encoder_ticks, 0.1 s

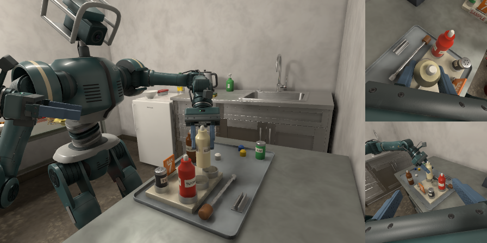R joints 11 31 41 134 -78 97 -24, 350 -266 290, 54 79 -29, 84 -54 7, 110. L joints 83 30 -86 91 -94 50 -4, 551 -5 141, 29 -59 -76, -89 -45 0, 45. Torso joints 415. Base. Camera 832 -538 390, -53 80 -27, 84 54 -6
2178,2397,2516,3569,1158,3148,1773,110,2990,2393,1072,3087,982,2614,2007,45,415,0,0,2048

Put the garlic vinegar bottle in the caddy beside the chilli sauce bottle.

2177,2396,2516,3570,1159,3148,1774,110,2976,2317,1087,2997,1039,2630,1889,42,415,0,0,2048
